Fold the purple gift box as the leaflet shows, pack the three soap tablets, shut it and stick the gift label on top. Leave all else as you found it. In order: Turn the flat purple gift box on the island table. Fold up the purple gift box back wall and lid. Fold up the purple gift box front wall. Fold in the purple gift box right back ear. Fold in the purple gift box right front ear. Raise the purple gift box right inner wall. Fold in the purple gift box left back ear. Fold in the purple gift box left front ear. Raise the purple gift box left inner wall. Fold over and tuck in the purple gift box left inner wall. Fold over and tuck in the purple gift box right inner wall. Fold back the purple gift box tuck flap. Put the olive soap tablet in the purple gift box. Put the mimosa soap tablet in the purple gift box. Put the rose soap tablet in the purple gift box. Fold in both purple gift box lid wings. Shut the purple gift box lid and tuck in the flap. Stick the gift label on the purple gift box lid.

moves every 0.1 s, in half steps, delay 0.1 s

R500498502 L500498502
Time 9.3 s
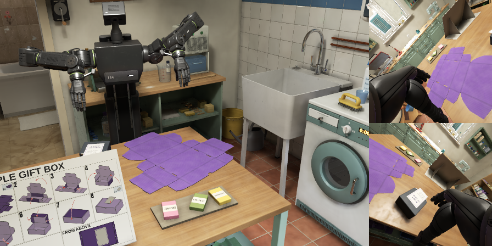C524 R379631605500600500525500403080t513490603i518589604m503590605r489590602l476588586e302584658 L491614634500600500475500597081t513510603i518411604m503410605r489410602l476412586e512556726

B500502499
B499507496
B497515491
B496523486
L506500506 B495531481
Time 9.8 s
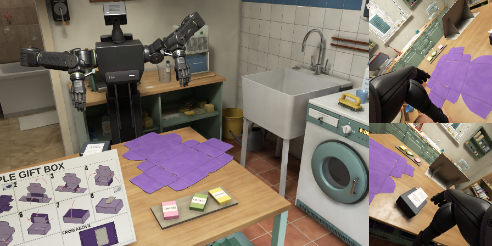C524 R379631607500600500524500403080t513490603i518589604m503590605r489590602l476588586e304584660 L492614633500600500476500597081t513510603i518411604m503410605r489410602l476412586e514556726

B494539477
B492546473
B491551469
B491556466
B491562463
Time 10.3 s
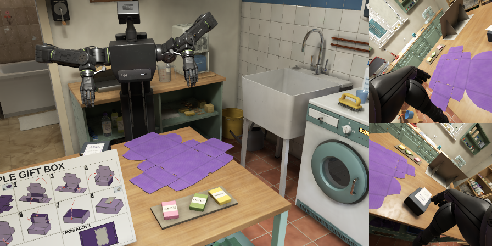C524 R388631618500600500515500401080t513490603i518589604m503590605r489590602l476588586e316584676 L502614634500600500485500599081t513510603i518411604m503410605r489410602l476412586e531556724

B490566461
B490570459
B490572457
B489574456
B489574455
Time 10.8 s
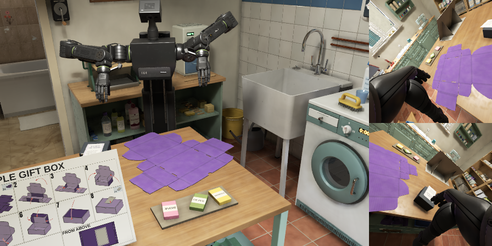C524 R402631633500600500500500400080t513490603i518589604m503590605r489590602l476588586e339584701 L518614632500600500500500600081t513510603i518411604m503410605r489410602l476412586e559556718

B489574456
B489573456
B489572458
B490569459
B491565461
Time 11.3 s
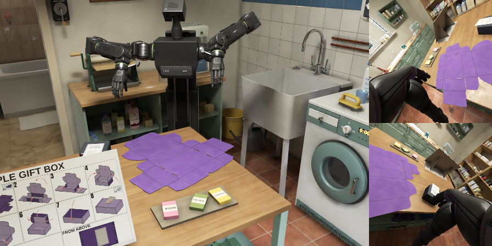C524 R422631648500600500483500401080t513490603i518589604m503590605r489590602l476588586e374584727 L536614628500600500517500599081t513510603i518411604m503410605r489410602l476412586e593556704

R498500502 B491561463
B491556467
B492550470
B493543474
B494536478
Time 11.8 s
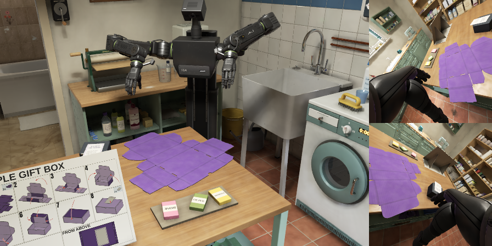C524 R436631656500600500473500404080t513490603i518589604m503590605r489590602l476588586e394584739 L547614623500600500527500596081t513510603i518411604m503410605r489410602l476412586e610556694

B495529483
B496522487
B498514492
B499506496
B500504497
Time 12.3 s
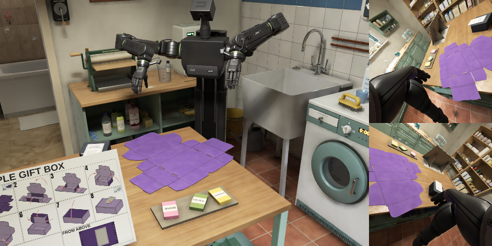C524 R442631658500600500468500405080t513490603i518589604m503590605r489590602l476588586e407584745 L552614621500600500532500595081t513510603i518411604m503410605r489410602l476412586e619556687

B501508494
B502515488
B504521483
B505528478
B506534474
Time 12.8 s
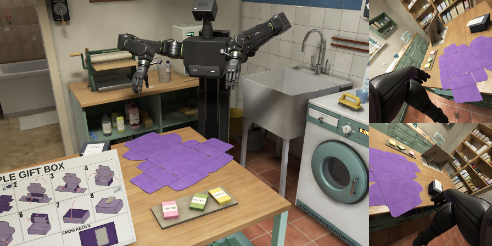C524 R443631659500600500464500407080t513490603i518589604m503590605r489590602l476588586e411584746 L551614617500600500535500593081t513510603i518411604m503410605r489410602l476412586e622556682

B506540469
B507545465
B508550461
B510555457
B511559454
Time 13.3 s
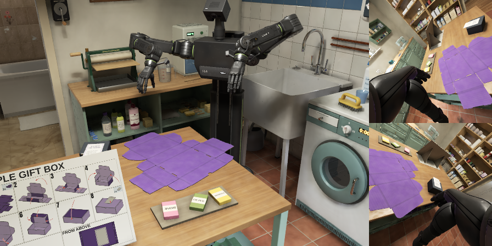C524 R451631660500600500453500411080t513490603i518589604m503590605r489590602l476588586e428584750 L553614605500600500546500589081t513510603i518411604m503410605r489410602l476412586e630556662

B512563451
B512566448
B513569446
B513571444
B514573443
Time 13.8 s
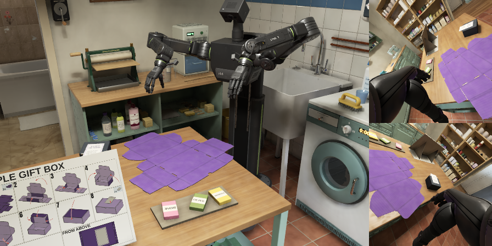C524 R463631658500600500437500423080t513490603i518589604m503590605r489590602l476588586e461584751 L552614584500600500563500577081t513510603i518411604m503410605r489410602l476412586e639556622

B514574441
B515575441
B515575441
B514575441
B514574442
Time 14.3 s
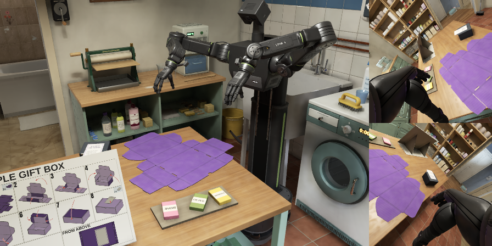C524 R474631655500600500423500436080t513490603i518589604m503590605r489590602l476588586e486584747 L547614565500600500577500564081t513510603i518411604m503410605r489410602l476412586e640556590

B514572444
B513570445
B512567447
B512564450
B511560453
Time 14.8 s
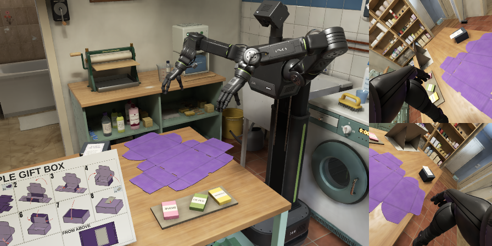C524 R484631649500600500412500452080t513490603i518589604m503590605r489590602l476588586e514584738 L539614547500600500588500548081t513510603i518411604m503410605r489410602l476412586e634556553

B510556456
B509552459
B508547463
B507542467
B506536472
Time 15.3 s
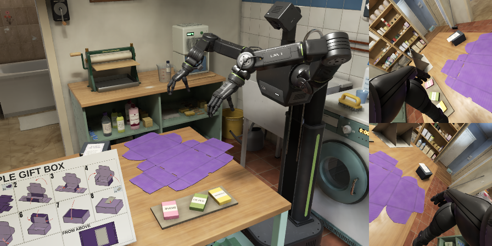C524 R491631643500600500406500467080t513490603i518589604m503590605r489590602l476588586e538584724 L529615534500600500594500533081t513510603i518411604m503410605r489410602l476412586e623556521

B505530477
B504524482
B503517486
B501511491
hold
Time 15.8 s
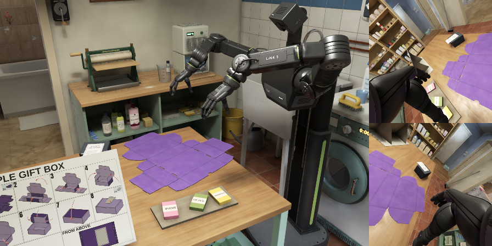C524 R494631641500600500404500473080t513490603i518589604m503590605r489590602l476588586e545584719 L525615529500600500596500527081t513510603i518411604m503410605r489410602l476412586e618556511

hold
hold
hold
hold
hold
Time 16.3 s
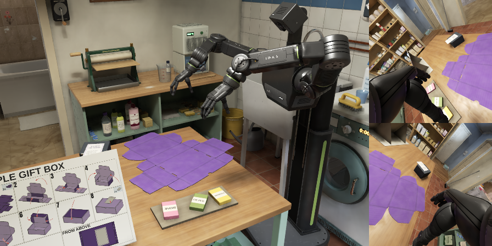C524 R494631641500600500404500473080t513490603i518589604m503590605r489590602l476588586e545584719 L525614530500600500596500527081t513510603i518411604m503410605r489410602l476412586e618556511

hold
hold
hold
R502504500 L502504500
R502518500e498518498 L502518500e496518500
R502536500e498536498 L502536500e496536500
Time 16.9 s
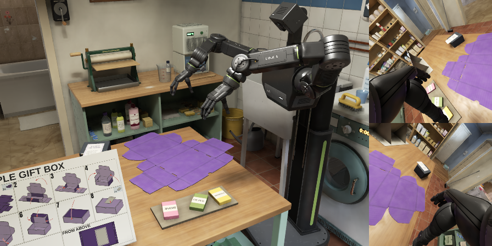C524 R494631641500600500404500473080t513490603i518589604m503590605r489590602l476588586e545584719 L525615530500600500596500527081t513510603i518411604m503410605r489410602l476412586e618556511

R502552500e498552498 L502552500e496552500
R502556500e498558498 L502556502e496556502
R502550500e500556498 L502550502e498556502
R502534502 L502534502e498540502
hold
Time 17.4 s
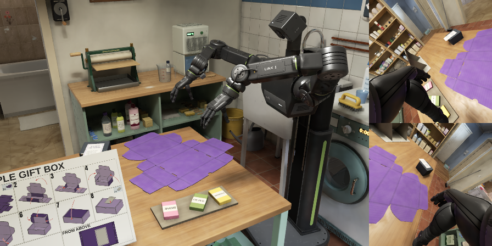C524 R494641641500600500404500473080t513490603i518589604m503590605r489590602l476588586e545593719 L525624530500600500596500527081t513510603i518411604m503410605r489410602l476412586e618565511

hold
L504500500
hold
R502500500
L502500500
hold
L502494492500498502500
L505482474498496504500
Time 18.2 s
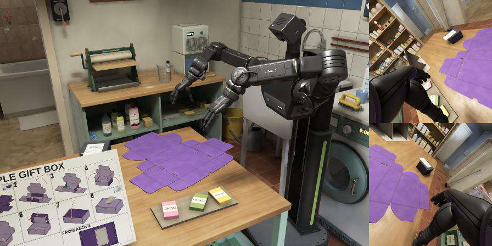C524 R494642641500600500404500473080t513490603i518589604m503590605r489590602l476588586e545596719 L525626529500600500596500528081t513510603i518411604m503410605r489410602l476412586e618568511

L508464446496494508500e528498495
L515446417494490512500e546498494
L524428387493486518500e562500490
L537414361493482522500e579508487
L554406338493480524500e591516485
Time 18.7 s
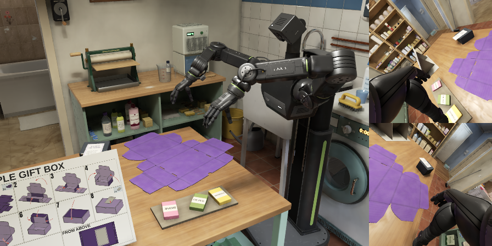C524 R494642641500600500404500473080t513490603i518589604m503590605r489590602l476588586e545596719 L527617516493600497594508533081t513510603i518411604m503410605r489410602l476412586e625568509

L573402321493478526500e599528484
L593408309493478528500e603542482
L609420306495478530500e601556480
L619440306497480530500e595572478
L623464314499484530500e583586477
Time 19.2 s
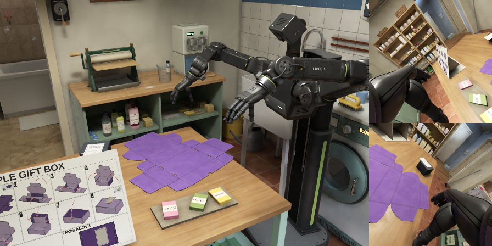C524 R494642641500600500404500473080t513490603i518589604m503590605r489590602l476588586e545596719 L544598476473596492584528546081t513510603i518411604m503410605r489410602l476412586e648577505

L617490328501488528500e565596476
L602516346499494526500e545602476
L577536365499498524500e521604475
L550550388497504522500e499600474
L521554409495508520500e477594473
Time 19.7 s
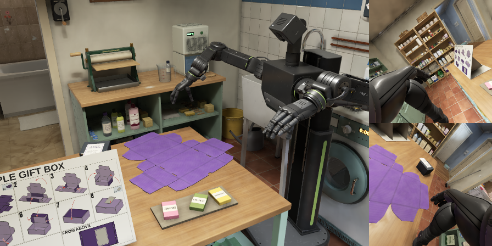C524 R494642641500600500404500473080t513490603i518589604m503590605r489590602l476588586e545596719 L562600446456589491576543550081t513510603i518411604m503410605r489410602l476412586e657597500

L493552432491514518500e461580475
L470542449487516516500e449566478
L453530466484518511500
L445514478482516509500e433540483
Re500496498 L440502488480516509500e436524488
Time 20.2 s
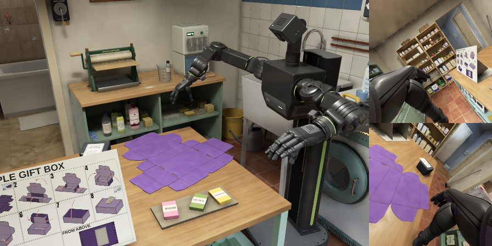C524 R494642641500600500404500473080t513490603i518589604m503590605r489590602l476588586e545596719 L558608435446584491575553539081t513510603i518411604m503410605r489410602l476412586e650609496

Re500496498 L442490494480514507500e442510492
L448482500480512507500e448502496
L456478502482510505500e454496498
L468478505484508503500e466494497
L480484503
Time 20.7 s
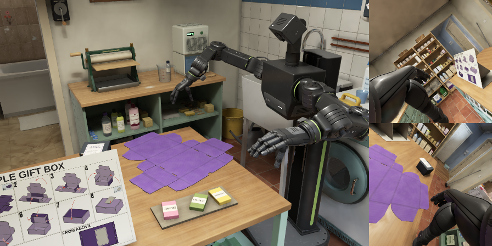C524 R494642641500600500404500473080t513490603i518589604m503590605r489590602l476588586e545595719 L547606433442580485576560525081t513510603i518411604m503410605r489410602l476412586e639612494

L490490504
hold
L500496502
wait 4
L502496504
L504496506
hold
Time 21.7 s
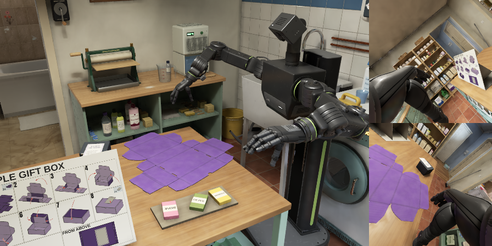C524 R494642641500600500404500473080t513490603i518589604m503590605r489590602l476588586e545595719 L545605433441579484576561522081t513510603i518411604m503410605r489410602l476412586e636611494

L504496506
hold
hold
hold
R504500500498500498500
R510502490492502494500
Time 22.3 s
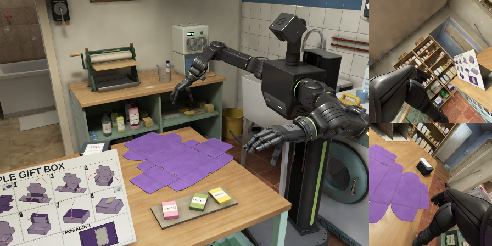C524 R494642641500600500404500473080t513490603i518589604m503590605r489590602l476588586e545595719 L545604434441579484576561522081t513510603i518411604m503410605r489410602l476412586e637611494

R523506477481506485500
R538510457465510473500
R554512436450518458500e494508494
R571506419436526442500e492506490
R584494401425534423500e492504492
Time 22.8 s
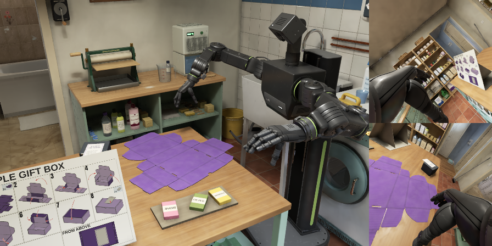C524 R500644633515597481403511478080t513490603i518589604m503590605r489590602l476588586e545597718 L545604434441579483576561522081t513510603i518411604m503410605r489410602l476412586e637611494

R592476389415546407500e490510492
R590454383408556388500e488514490
R582430385407568370500e488516490
R562408390408580350500e486520487
R534394403410588331500e487518485
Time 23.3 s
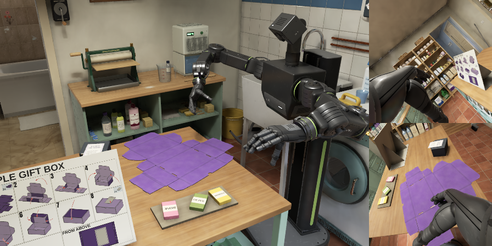C524 R520633606549534420430570488080t513490603i518589604m503590605r489590602l476588586e542599716 L545604434441579484576561522081t513510603i518411604m503410605r489410602l476412586e637611494

R497392420415594315500e486522487
R460402440421598301500e487520485
R429428463430598291500
R407464484436598283500
R398506504442598280500
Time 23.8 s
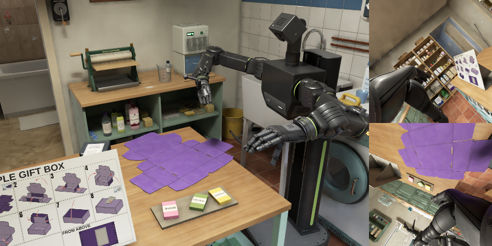C524 R513614594485463409523589460080t513490603i518589604m503590605r489590602l476588586e540601714 L545604434441579483576561522081t513510603i518411604m503410605r489410602l476412586e637611494

R403548518448596280500
R421584529454594286500e488526488
R447614536460594294500
R476628541469590307500
R504632542477586321500
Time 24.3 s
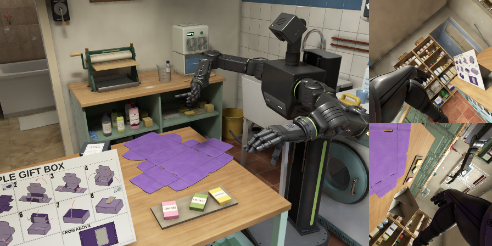C524 R494628598416526453548495412080t513490603i518589604m503590605r489590602l476588586e538606711 L545604434441579484576561522081t513510603i518411604m503410605r489410602l476412586e637611494

R530626541484582339500
R547612536491574358500
R557594532496564380500
R557576528502554400500
R551556522503542422500
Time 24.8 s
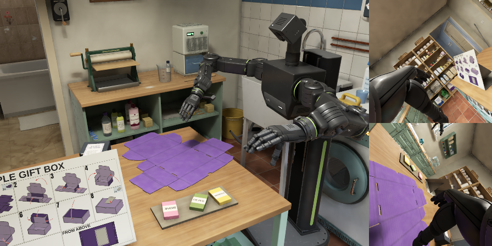C524 R501653606464592482475472407080t513490603i518589604m503590605r489590602l476588586e537610709 L545604434441579484576561522081t513510603i518411604m503410605r489410602l476412586e637611494

R541538518504532442500
R528522511503520464500
hold
hold
hold
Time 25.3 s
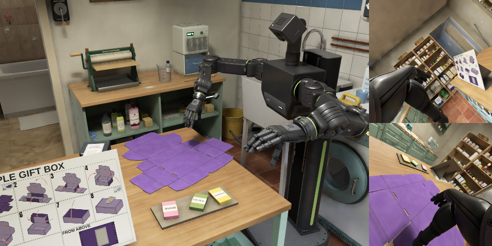C524 R509660609493599488452486413080t513490603i518589604m503590605r489590602l476588586e536612709 L545604434441579484576561522081t513510603i518411604m503410605r489410602l476412586e637611494

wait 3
R502498504
hold
R504498504
hold
R502498504
hold
hold
R502504502 L471522535500502498500
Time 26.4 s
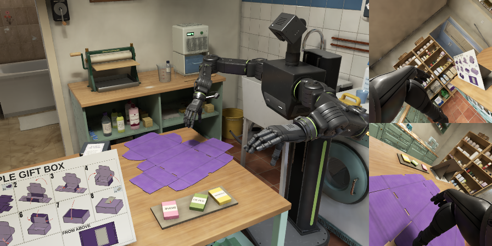C524 R509660609493599488452486413080t513490603i518589604m503590605r489590602l476588586e536612709 L545604434441579484576561522081t513510603i518411604m503410605r489410602l476412586e637611494

R502508502 L439548568500504494500
R502514502 L412570595500504492500
R500516502 L404578606500504490500
R502516502 L402580610502506490500
R502514502e498502498 L402580610502506490500
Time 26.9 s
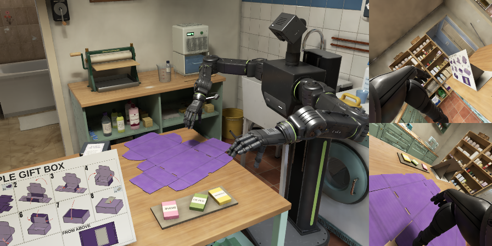C524 R509662609493599488452486413080t513490603i518589604m503590605r489590602l476588586e536613709 L534613445444581484579558521081t513510603i518411604m503410605r489410602l476412586e637613494

R502514502e498502500 L402580610502506490500
R502514502e498500496 L402580610502506490500e438512500
R502514502 L400580610502506490500e430516505
R502514502 L400578610502506490500
R502514502 L400578610502506490500
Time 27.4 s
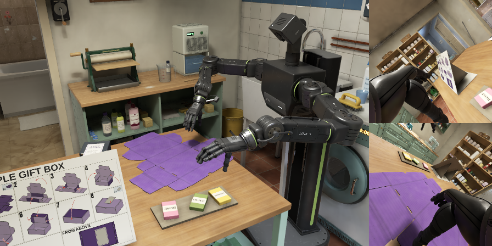C524 R509665609493599488452486413080t513490603i518589604m503590605r489590602l476588586e536613708 L515630466449585488583552519081t513510603i518411604m503410605r489410602l476412586e628616494

R502514502 L402580610502504490500
R502514502 L402580608500504490500
R502514502 L402580608500504490500
R502516502 L402578608500506490500
R502516502 L402578608502506490500
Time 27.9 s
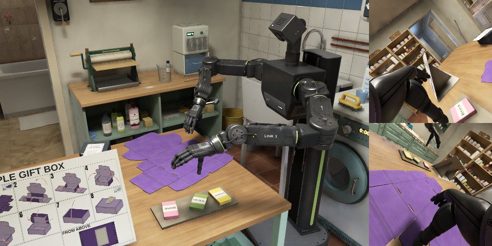C524 R509668609493599488452486413080t513490603i518589604m503590605r489590602l476588586e536615708 L495646487455589491587546517081t513510603i518411604m503410605r489410602l476412586e610621498

R502516502 L402580608502504490500
R502514502 L402580608502504490500e389528572
R502514502 L406578605500504492500
R502512502 L412570597500504492500
R502510502 L435550572
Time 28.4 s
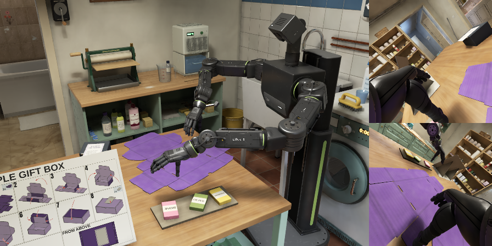C524 R509671609493599488452486413080t513490603i518589604m503590605r489590602l476588586e536617708 L475662508462592494591539515081t513510603i518411604m503410605r489410602l476412586e588628509

L460530547
L483514521
L496504508500500500500
hold
hold
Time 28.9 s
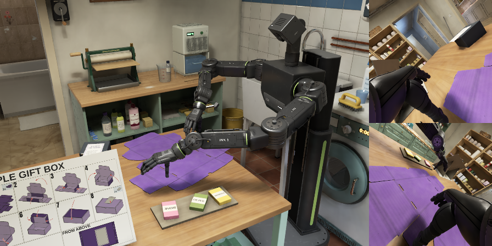C524 R509672610493599488452486413080t513490603i518589604m503590605r489590602l476588586e536618708 L466670517464593494592536514081t513510603i518411604m503410605r489410602l476412586e579630519

hold
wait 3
R502498498 L506500498
hold
hold
hold
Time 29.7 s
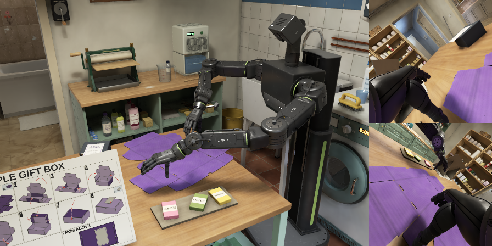C524 R509672609493599488452486413080t513490603i518589604m503590605r489590602l476588586e536618708 L466670517464593494592536514081t513510603i518411604m503410605r489410602l476412586e579630519

hold
R504540496 L502538502
R504578490 L500576502
R504590490 L500590502
R502574490 L500572502
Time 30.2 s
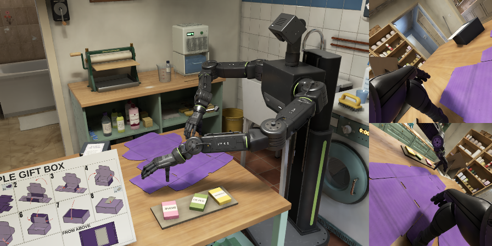C524 R509681608493599488452486413080t513490603i518589604m503590605r489590602l476588586e535623706 L466678517464593495592536514081t513510603i518411604m503410605r489410602l476412586e578634521

R504542488 L500540512
R513520482 L501518522
R535506483500496500500 L507506528500502498500
R557502486500490500500e498504494 L511508532500506496500t503501500
R574502491500486500500 L515508531500508494500t505501500
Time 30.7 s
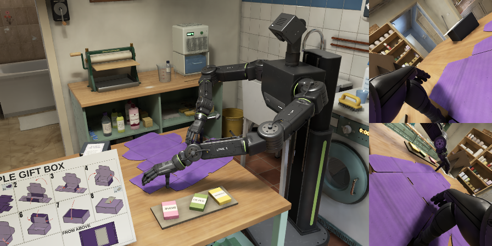C524 R512686606493599488453486413080t511489603i518589604m503590605r489590602l476588586e535626704 L466683520465593495592536513081t508509603i518411604m503410605r489410602l476412586e577637523

R584502493498484500500t503501500 L519508533500508494500t507502500
R588504493498482500500 L521510533500508494500t509504500
R588506493498482500500t505501501 L521510533502508494500t510505499
R588508493500482500500t506501501 L521510533502508494500t510506499
R586508491500484500500t505501501 L521510535502510494500t510507498
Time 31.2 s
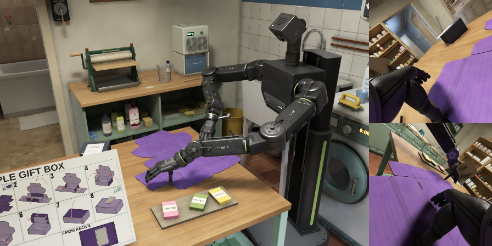C524 R527687604494599487463486408080t512489603i518589604m503590605r489590602l476588586e536628704 L470683526469595497595531507081t509507604i518411604m503410605r489410602l476412586e579637521

R584504489500484500500 L523510533500510494500t510507498
R584502489500484498500e497512486 L523510535500510494500t509506498
R582500489498484498500t500503501 L525508535500508494500t508505498
R578500489500486498500t499504501 L523508535500508494500
R556500492t498504501 L517508527t508505498
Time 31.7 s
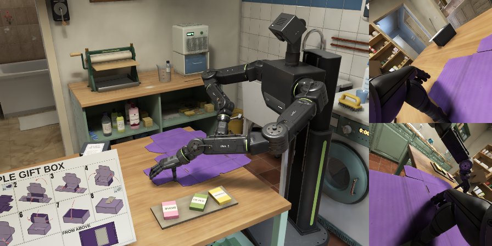C524 R544687602496599487473486405080t516487603i518589604m503590605r489590602l476588586e536632703 L474684532474596499596526501081t514511603i518411604m503410605r489410602l476412586e580636519

R534496495t497504501 L511504514
R514478503t497504501 L508486502t508504499e502488492
R506458510t497504501 L504466492
R501444514t497505501 L502446488502498504500
R501442516 L503438486t501502499
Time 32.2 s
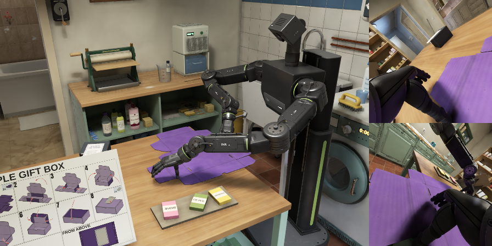C524 R549684602497599487475486404080t513490603i518589604m503590605r489590602l476588586e535633702 L475682533475597499597525499081t520513602i518411604m503410605r489410602l476412586e581635518

R503456514t500499500 L502450490t494498501
R502472510t501497500 L502470492t492497501
R500486504 Lt494497501
hold
L502496500
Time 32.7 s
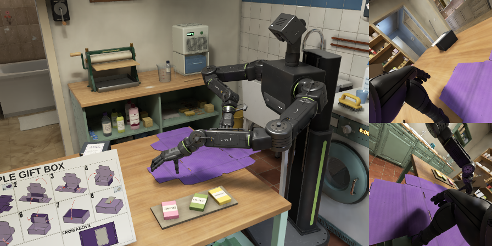C524 R549677604497599487476486404080t513490603i518589604m503590605r489590602l476588586e535627704 L475675531474597500597526500081t513511603i518411604m503410605r489410602l476412586e582632516

hold
hold
hold
R479498531492500504500t500507501i500495501m500494500r500494500l500496502 L518500545500494502500t499495501i500505501m500506500r500506500l500504502
R456498560486502505500t500513501i500489501m500489500r500489500l500492504 L537502587498488504500t499489501i500511501m500511500r500511500l500508504
R439498588480502505500t500514501i500487501m500488500r500488500l500492504e572476619 L551504624498484506500t500488501i500513501m500512500r500512500l500508504
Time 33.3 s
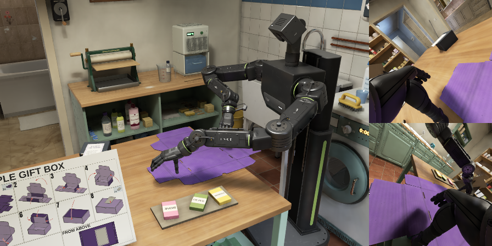C524 R549677604497599486476486404080t513491604i518588605m503588605r490589602l476587586e536627705 L475675532474596500596526500081t513510604i518412605m503412605r489411602l476413586e582632515

R432498600478504505500t500512500i500489500m500488500r500488500e582468617 L557502638498482508500t500487500i500511500m500512500r500512500l500506503
R430498601478504507500t500511500i500489500m500488500r500488500l501493502 L557502640500480508500t500488500i500511500m500512500r500512500l501508502
R428498599478504507500t500511500i500489500m500488500r500488500l501491502 L557502640500480508500t500488500i500511500m500512500r500512500l501510502
R428500599478502507500t500512500i500489500m500488500r500488500l500489501 L557504638500480508500t500488500i500511500m500512500r500512500l500511501
R432498596478502505500t500503500i500499500m500499500r500495500l500491500 L557504636500482508500t500496500i500501500m500501500r500505500l500508500e468538555
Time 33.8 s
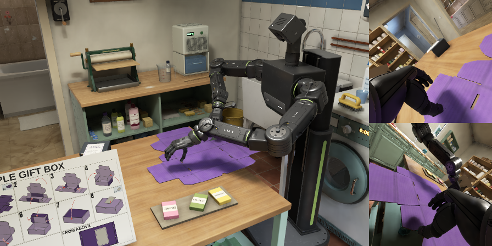C524 R534677624492595471475470408041t513513605i518566606m503567605r490567602l477572592e554620731 L486676560469595494594531513042t513488605i518434606m503433605r490433602l477429592e582641520

R441496580480504505500t501517496i500491498m500496499r500495500l500491500 L548502616500486506500t501482496i500509498m500504499r500505500l500508500
R448496562486506505500t500502500i500495500m500496500r500497500l500498500e531470525 L539502592500488506500t500499500i500505500m500504500r500503500l500502500
R458498548490506506500t500507498i500494499m500496499r500497500l500496500e533506523 L531502571500490504500t500498500i500504500r500503500l500504500e483516531
R464500543492502504500t502519493i500488497m500492498e537528523 L528502561500492502500t500497500i500502500m500501500l500502500e477506535
R470498543490500504500t500499500i500499500m500499500 L526500567500494502500t500502501i500499500m500501500l500499500e459460530
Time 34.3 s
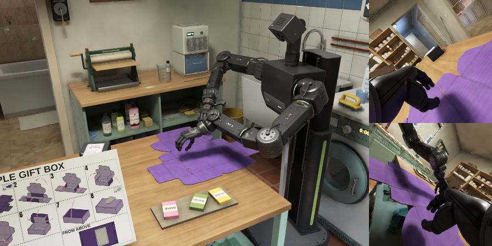C524 R524676637489591461474460412024t513523604i518558605m503560605r490560602l477563592e561615736 L494676579466594491591535521026t513480604i518441605m503440605r490440602l477437592e577645527

R470496545488500504500t499491502i500504501m500500501 L527500569500494502500t500502501i500499500l500501500e431382533
R468496545488502504500 L528502567500492502500i500499500e416330549
R466498547488502504500t499493502 L530502559500490502500t500501500e419310571
R471498539490502504500 L524502543498490502500e437346580
R479498527 L519498529498492502500e461396569
